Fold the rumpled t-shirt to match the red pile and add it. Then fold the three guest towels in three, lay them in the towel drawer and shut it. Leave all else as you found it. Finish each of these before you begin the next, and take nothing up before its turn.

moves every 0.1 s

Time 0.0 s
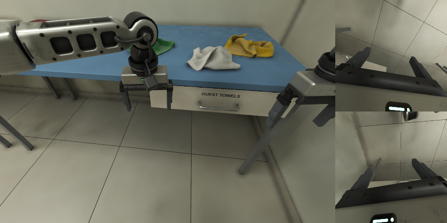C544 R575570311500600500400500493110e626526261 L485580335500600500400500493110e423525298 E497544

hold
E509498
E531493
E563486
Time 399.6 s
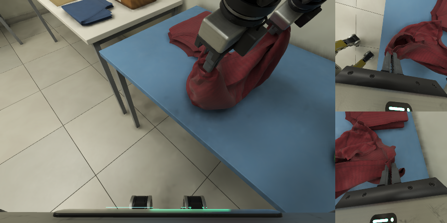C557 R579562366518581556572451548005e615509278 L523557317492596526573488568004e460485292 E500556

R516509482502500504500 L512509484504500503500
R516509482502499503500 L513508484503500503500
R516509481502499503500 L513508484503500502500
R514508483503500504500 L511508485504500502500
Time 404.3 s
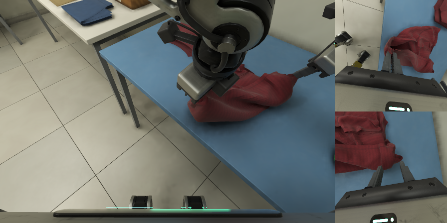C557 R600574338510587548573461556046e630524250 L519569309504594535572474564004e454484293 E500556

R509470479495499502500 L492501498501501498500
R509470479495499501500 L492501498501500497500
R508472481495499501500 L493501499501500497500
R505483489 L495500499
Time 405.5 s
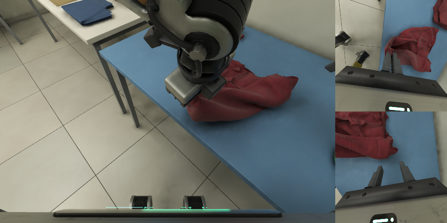C557 R604561329507591542573467560046e631526243 L515570308508593536572470563004e449483292 E500556

R505498493497499499500 L493490504500504500500
R510497486495499499500 L486480508499507501500e475493495
R511497484494500498500 L484476509499508501500
R512497484494500498500 L485475508500508501500
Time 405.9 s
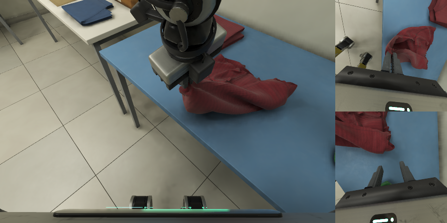C557 R608560323509593535572469563046e631527241 L510561311510593534578471555004e440481291 E500556

R512497484494500498500 L485476508499508501500
R511497484494500498500 L484476508499508501500
R511497484494499498500 L484476509500508501500
R511498485494499498500 L484478508500508502500
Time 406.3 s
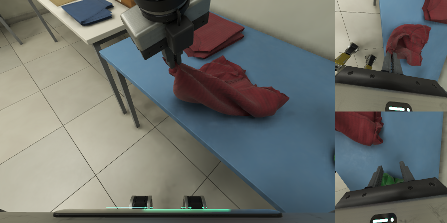C557 R613559316512596527570473566046e632528238 L503551315513594532585473545004e428481288 E500556

R507499491496500499500 L479487506499509500500
L474496504499510499500
L471500504499510498500
L471500503499511498500
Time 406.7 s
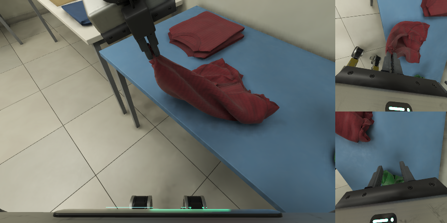C557 R615559315512596524570474566046e632528237 L491548316519594528590472532004e413485285 E500556

L471500503499511498500
L473500503499510499500
L484500502499506499500
L495500500
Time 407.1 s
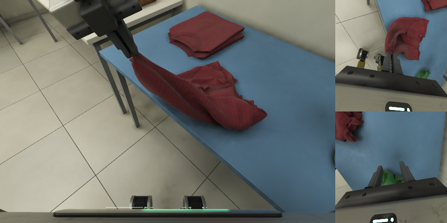C557 R615558315512596524570474566046e632528237 L482549317525594524593470522004e401493280 E500556

hold
hold
hold
hold
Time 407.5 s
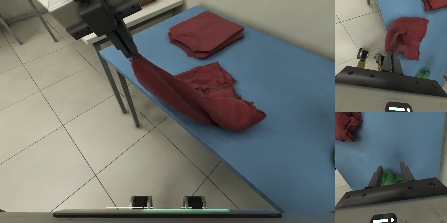C557 R615559315512596524570474566046e632528237 L482549317524594524593470522004e400493280 E500556

hold
hold
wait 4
R487511501497500501500
R474522503494500503497
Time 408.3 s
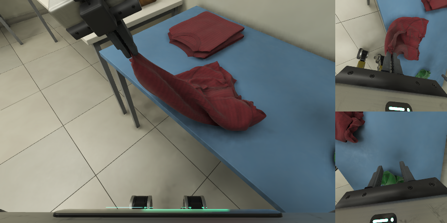C557 R610562315511597521570477567044e632528239 L482549317524594524593470522004e400493280 E500556

R469525505494500503500
R469524505494500504500
R470524504494499504500
R470525504494499504500e495489522
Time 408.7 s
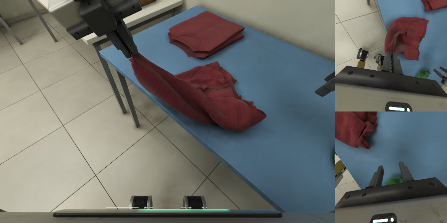C557 R597573317506599512571487569043e631524247 L482549317524594524593470522004e400492280 E500556

R469525504494500504500e494487525
R470523504494500503497
R470524504494500503500
R472522504494500504500
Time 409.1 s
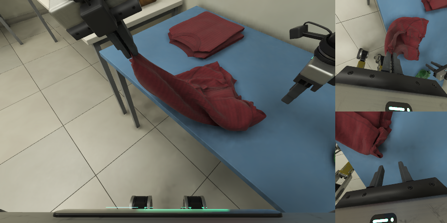C557 R585583319502600503571496570040e627520260 L482549317524594524593470522004e400493280 E500556

R483513502
R495504501 L500500500
hold
R500500500
hold
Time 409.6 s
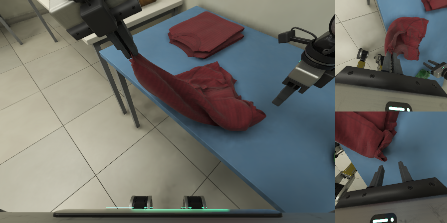C557 R581586319500600500571500570040e625519264 L482549317524594524593470522004e400493280 E500556

R497502509501500499493
R493506525502500497500
R489509536503499496490
R488510538504500496500e480494533
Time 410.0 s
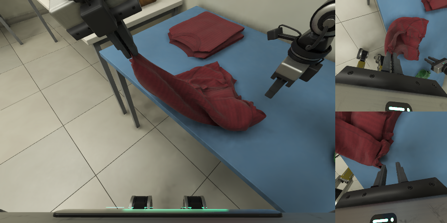C557 R577589328503600503571496571026e621518273 L482549317524594524593470522004e400493280 E500556

R489510537504500496493e479494530
R489510537504500496500
R489510538504500496493
R489510538505500496500
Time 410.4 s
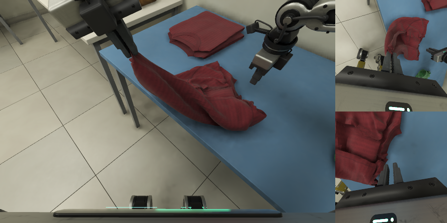C557 R572593345509599508571488570012e610517287 L482548317524594524593470522004e400492280 E500556

R489510538505500496496
R489509538504500496500
R490514531503500498500
R493524517502500499500
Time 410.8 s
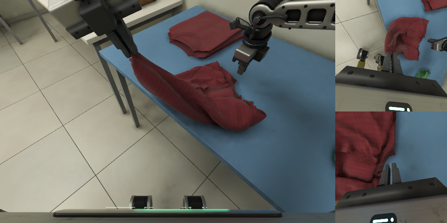C557 R567598361514598513570480569007e598521297 L482548317524594524593470522004e400492280 E500556

R497530508
R498532506
R497527505
R498517502
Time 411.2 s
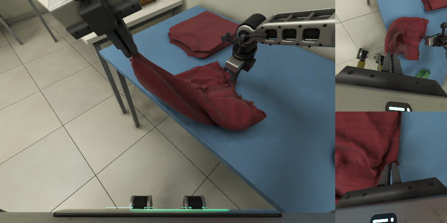C557 R565611364515598514570480569007e592528300 L482548317524594524593470522004e400492280 E500556

R500510500
R500508500501500500497
R500506500
R500503500500500500505
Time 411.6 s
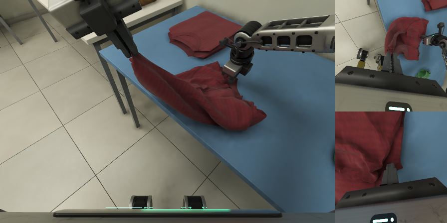C557 R565615364515598515570479569000e592530301 L482548317524594524593470522004e400492280 E500556

hold
hold
hold
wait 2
L500491504e501495498
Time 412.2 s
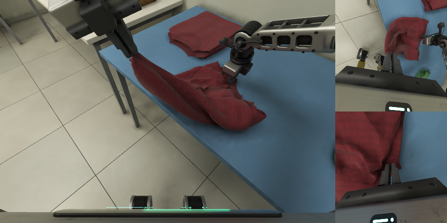C557 R565615364515598515570479568005e592530301 L482548317524594524593470522004e400493280 E500556

L500483507501500499500e501493496
L501480508502500498500
R500503499 L500480508502500498500
L500480509
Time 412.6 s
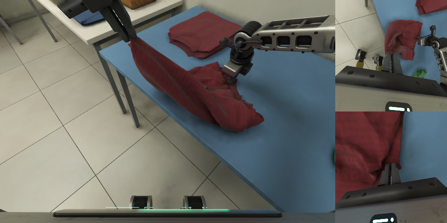C557 R565615364515598515570479568005e592530301 L482540320526593527592468521004e401490279 E500556

L500481508501501498500
L501481508502501498500
L500482508502500499500
L500488505
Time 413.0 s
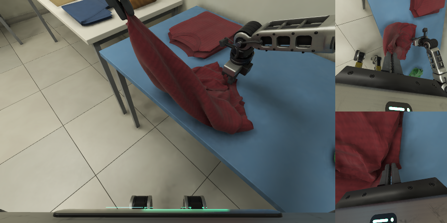C557 R565615364515598515570479568005e592530301 L482532324528592528592465520004e401489278 E500556

hold
L500500501500500499500
hold
L500500500500500500500
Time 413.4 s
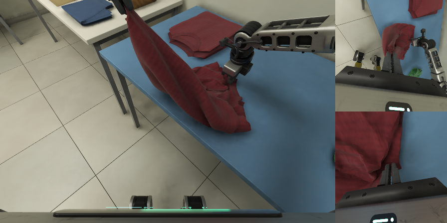C557 R565615364515598515570479568005e592530301 L482531324529591529591464520004e401489278 E500556

hold
hold
hold
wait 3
L500492503501501499500
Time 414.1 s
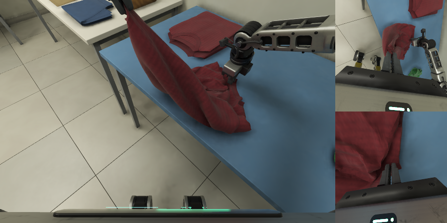C557 R565615364515598515570479568005e592530301 L482531324529591529591465520004e401489278 E500556

L500483505502501499500
L500480505503502499500
L500480505503502498500
L499481505503502498500
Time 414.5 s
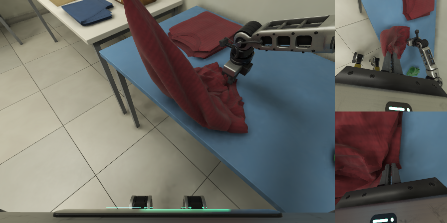C557 R565615364515598515570479568005e592530301 L481522327532589532591462516004e401488277 E500556

L499481505503502498500
L500480505503501498500
L500480505503501499500e502493496
L500480505503502499500e503493496
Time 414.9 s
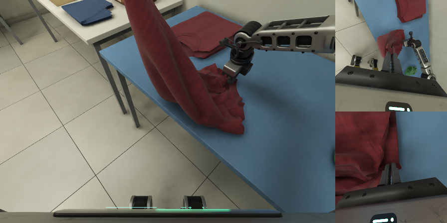C557 R565615364515598515570479568005e592530301 L481513328534587535591459512004e402486276 E500556

L500481505503502498500
L499481505503502498500
L499482505
L500489503501501499500
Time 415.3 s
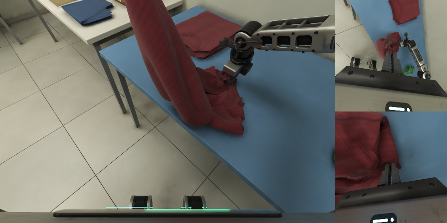C557 R565615364515598515570479568005e592530301 L481505330537585537590457509004e403484275 E500556

hold
hold
hold
hold
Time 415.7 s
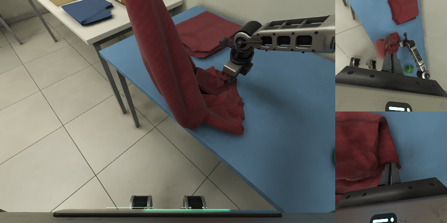C557 R565615364515598515570479568005e592530301 L481505330538585537590457508004e403484275 E500556

hold
hold
hold
hold
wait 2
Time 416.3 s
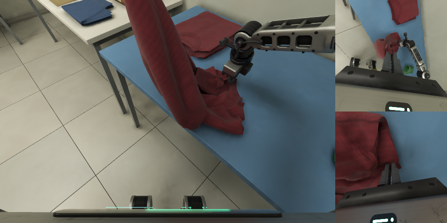C557 R565615364515598515570479568005e592530301 L481505330538585537590457508004e403484275 E500556

L502513508502500502500
L505526516503500504500
L506532518503500504500
L505531518504500504500
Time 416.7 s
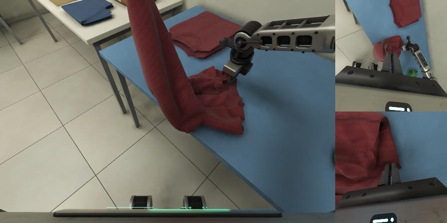C557 R565615364515598515570479569005e592530301 L483516337533585541592461507004e404486278 E500556

L505531518504500505500
L505531518504500505500
L505530518504500504500e508503509
L505530518504500504500
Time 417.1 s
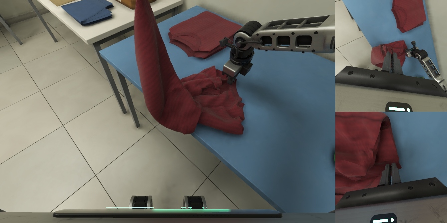C557 R565615364515598515570479568005e592530301 L485530345527585546594467505004e407489283 E500556

L505531517504500504500
L505531517503500504500
L505530518503500504500
L505530518504500505500
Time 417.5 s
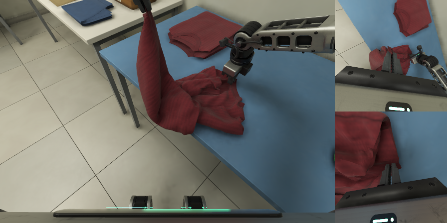C557 R565615364515598515570479568005e592530301 L487543353521584550596474503004e412492289 E500556

L502530516503500504500
L500529515502500503500
L498529514502500503500
L498529514502500504500e510509509
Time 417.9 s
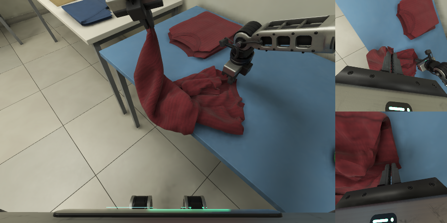C557 R565615364515598515570479568005e592530301 L487557359516584553598479503004e416497294 E500556

L498530514501500504500e511509509
L498530514501501503500
L498529514501501503500
L499529514501500504500
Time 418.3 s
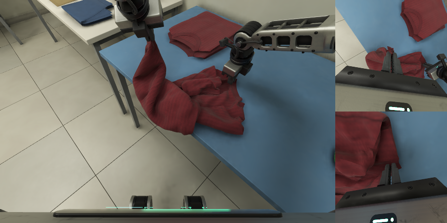C557 R565615364515598515570479568005e592530301 L486570365512584553599484502004e420502298 E500556

L499529514502500504500
L498529514502500503500
L498529514501500503500
L498530514501500503500
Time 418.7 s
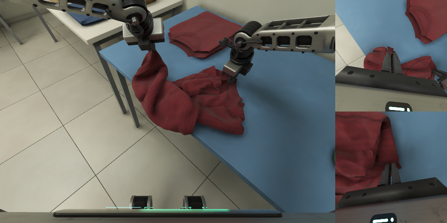C557 R565615364515598515570479568005e592530301 L485583372508583555599489502004e425510302 E500556

L499529514502501503500e514515507
L499529514502501504500
L498529514501500504500
L498527513501500503516
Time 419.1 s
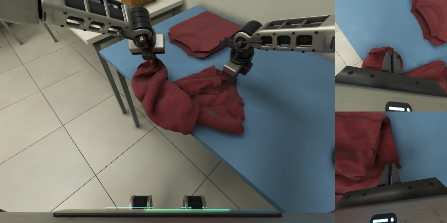C557 R565614364515598515570479568005e592530301 L484596378504583556600495501009e431517305 E500556

L499516508
hold
hold
L500500500500500500520
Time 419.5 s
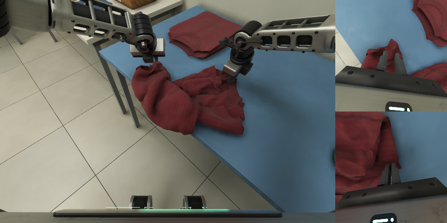C557 R565614364515598515570479568005e592530301 L484598379503582557600496501034e433520306 E500556

hold
R501500498499500500510 L500498499
R502489494500503501500e507489497 L498485495497501500500
R503475490501507501518 L496470491495502500500
